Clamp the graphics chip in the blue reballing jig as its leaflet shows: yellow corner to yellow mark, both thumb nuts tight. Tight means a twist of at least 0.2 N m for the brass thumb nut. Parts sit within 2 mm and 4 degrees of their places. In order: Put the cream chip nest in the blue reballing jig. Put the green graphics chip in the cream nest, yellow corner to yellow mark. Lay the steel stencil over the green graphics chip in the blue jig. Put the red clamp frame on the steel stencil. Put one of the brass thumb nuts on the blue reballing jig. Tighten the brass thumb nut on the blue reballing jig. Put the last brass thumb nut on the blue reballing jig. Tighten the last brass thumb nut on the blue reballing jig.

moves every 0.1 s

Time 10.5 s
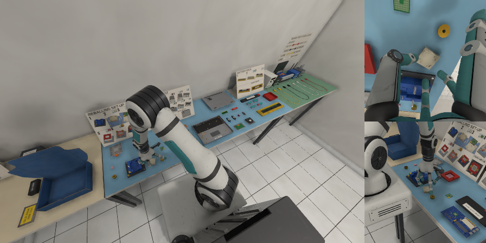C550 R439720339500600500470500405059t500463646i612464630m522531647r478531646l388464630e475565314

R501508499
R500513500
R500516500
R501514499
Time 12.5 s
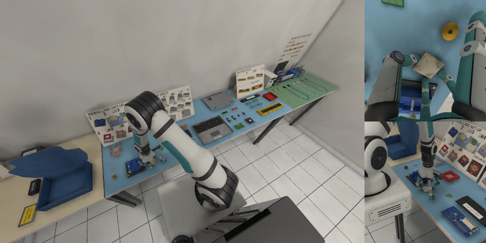C550 R439729339500600499470499405054t500467646i611464631m522530647r480528646l389464631e471572317

Rm496495499r502497500
Rt500499500r502497500
Rt500503499m498497499
Rt500511496i499500500m494491497r504494497l501500500
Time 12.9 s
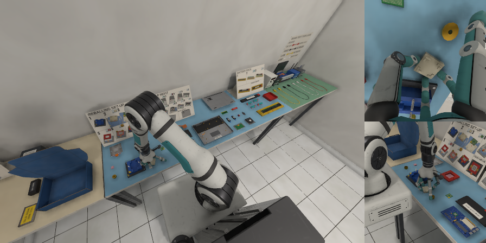C550 R439729339500600499470500405049t500469646i611464631m521529647r483525646l389464631e471572317

Rt500518492i497501503m490486494r508489494l503501503
Rt500518492i494502505m488484493r508489494l506502505
Rt500517492i495502504m487482492l505502504
Ri495502504l505502504
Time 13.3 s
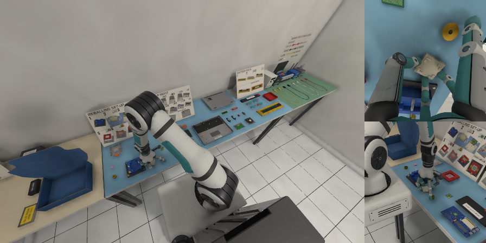C550 R439729339500600499470500405043t500473645i605466637m521529647r485520644l395466636e471572317

Ri495502504l505502504
Rt500515493i495501503r506493496l505501503
Rr497504499
hold
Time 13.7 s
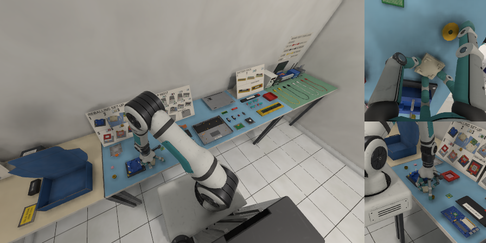C550 R439729339500600499470500404044t500473645i598468641m521530647r485521644l402468641e471572317

Rr497504499
Rr497504499
Rm488481492r496505500
Rr496506501
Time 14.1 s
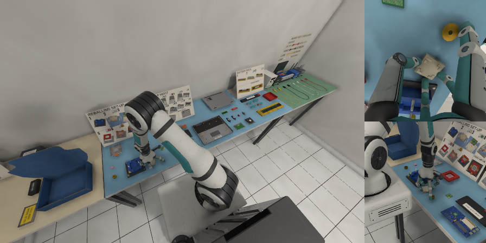C550 R439729339500600499470500404048t500474645i598468641m521530647r481526643l402468640e471572317

hold
hold
hold
hold
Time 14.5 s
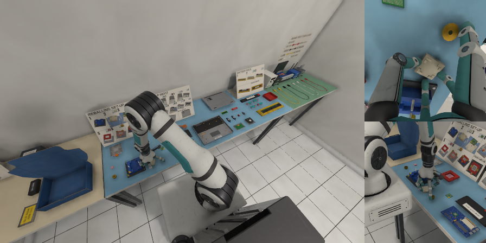C550 R439729339500600499471500404051t500474645i598468641m521530647r478530644l402468640e471572317

R500497500
R500491499
R501483499501502501500
R500477499501505501500
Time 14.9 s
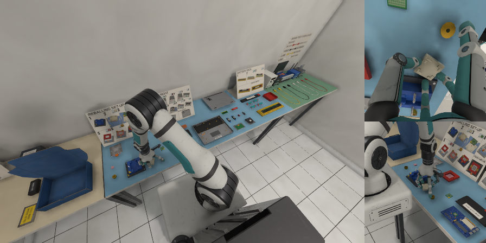C550 R439724339499600501468500405051t500474645i598468640m518531647r478530644l402468640e473569316

R498474498500513500500
R495474497499522500500
R491478496499530500500
R490483495500536500500
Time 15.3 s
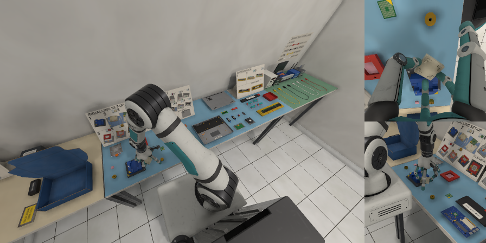C550 R436715338499600500441500419051t500474645i598468640m518531647r478530644l402468640e476562312

R489487496500538500500
R489491496499539500500
R489494496499540501500
R489496495500540501500
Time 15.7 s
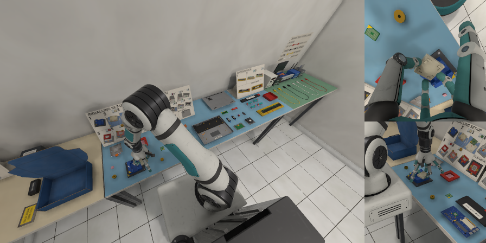C550 R430711336499600500403499475051t500474645i598468640m518531647r478530644l402468640e476561309

R489497495500539500500
R489498495500539500500
R489499495500540501500
R489499495499540501500
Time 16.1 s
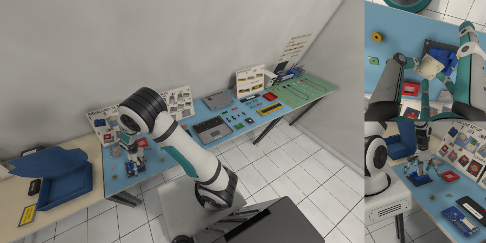C550 R424710334499600501406499535051t500474645i598468640m518531647r478530644l402468640e474562307

R489500496499540501500
R489501496500540500500
R489501495500539500500
R489502495500539501500
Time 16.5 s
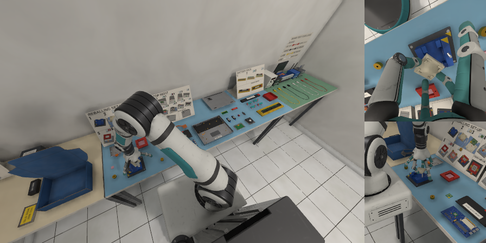C550 R419711332499600501444499583051t500474645i598468640m518531647r478530644l402468640e471564306

R490504496500536501500
R492505496500531501500
R494507497500525501500
R496509498499518501500
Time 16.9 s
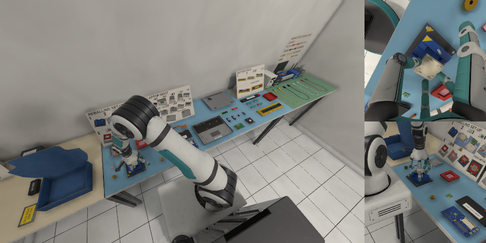C550 R415715331499600501485499599051t500474645i598468640m518531647r478530644l402468640e468567306

R498509499500510501500
R500509499500505500500
R500506499
R501503500
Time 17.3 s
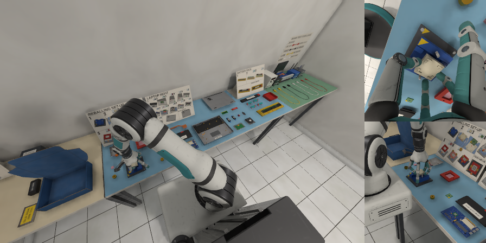C550 R414718331499600501492499600051t500474645i598468640m518531647r478530644l402468640e466570306

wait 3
R501499499
hold
hold
Rr494508502
Rr494509502
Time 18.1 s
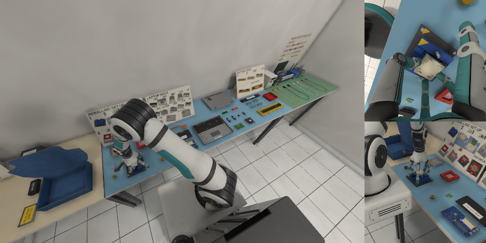C550 R414719331499600501492499600052t500474645i598468640m518531647r477532644l402468640e466571306

Rr493509502
Rr493509501
Rr493509501
Rr493509501
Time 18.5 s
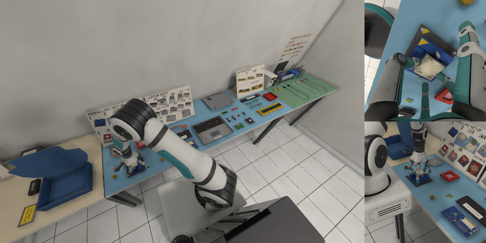C550 R414719331499600501492499600060t500474645i598468640m518531647r470542646l402468640e466571306

Rr493509500
Rr493509500
hold
hold
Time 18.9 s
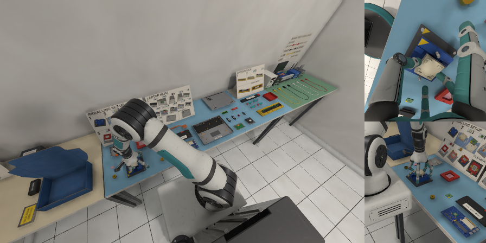C550 R414719331499600501492499600070t500474645i598468640m518531647r461553647l402468640e466571306

hold
hold
Rr495507500
R502499499501498501500
R502500498501496502500r496507500
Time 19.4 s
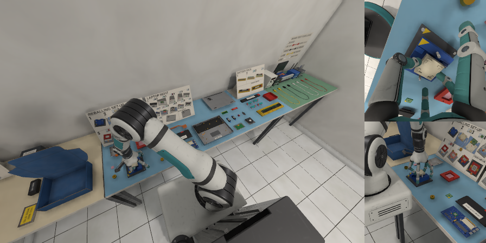C550 R414719331498600501490498599076t500474645i598468640m518531647r456560647l402468640e466570306

R502500498501496503500r496506500
R502500499500497502500r497505500
R501501499
R501502499
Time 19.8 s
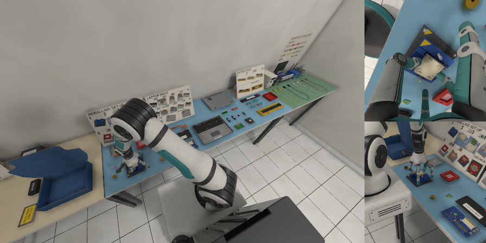C550 R414720330496600501486498599080t500474645i598468640m518531647r452566647l402468640e466570306

R501503500
R501503500
R501503500
R501503499
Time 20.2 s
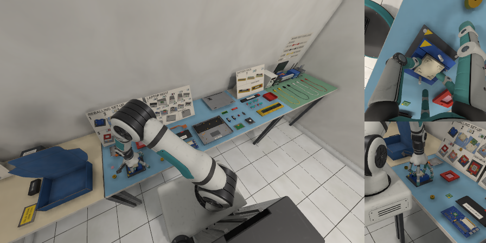C550 R414722330496600501486498599080t500474645i598468640m518531647r452566647l402468640e465571307

R501504500
R501504500
R502503500
R502502500
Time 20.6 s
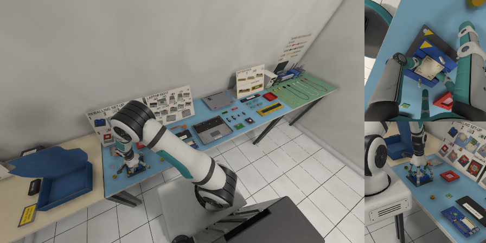C550 R415723330496600501486498599080t500474645i598468640m518531647r452566647l402468640e464573307

R501501500
hold
R501500500
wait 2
R501499500t500507497m495489497
R502497500t500501500m500499500
R502493499t500499500m500501500
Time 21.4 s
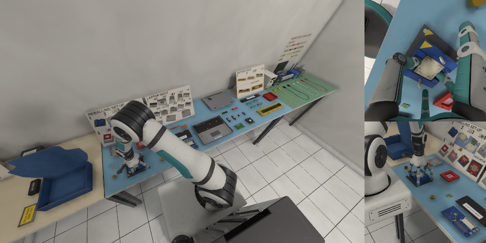C550 R415724330496600501486498599081t500473645i598468640m518532647r452566647l402468640e464573307

R501488499r499501500
R501485499t500499499m500500499r499502500
R501484500m501500499r499502500
R501487500t500495500i501500499m504503500r497504500l499500499
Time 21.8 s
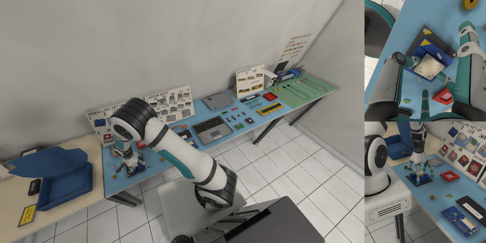C550 R415719330496600501486498599084t500471645i598468640m519533647r451567647l402468640e467569306

R501490499t500485501i507498495m509508500r496505500l493498495
Rt500480501i511497492m512512500l489497492
Rt500481501i511496492m511511500l489497492
Rt500485501i508497493l492497493
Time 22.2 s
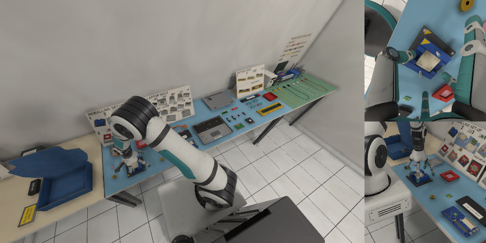C550 R414716330496600501486498599111t500452646i608465634m530543647r447573647l392465634e468568305

Rt500491500
Rt500495500i503499498m502501500l498499498
Ri504499496
Ri503499497
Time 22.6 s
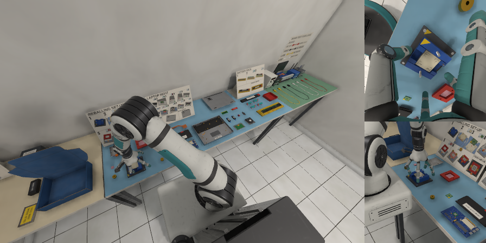C550 R414716330496600501486498599120t500443647i610464631m533546647r447573647l390464632e468568305

hold
Rr501499500
Rt500499500m501501500
Rt500492502m504506502
Rt500485503m511515502
Rt500475501m515521501r499501500
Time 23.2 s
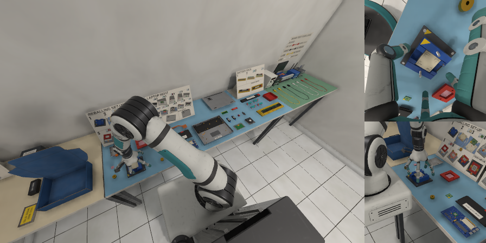C550 R414716330496600501486498599130t500435649i613463629m538552649r448572647l388463630e468568305

Rt500477499m514520498
Rm510513497
Rt500490498m505506498
Rt500496499
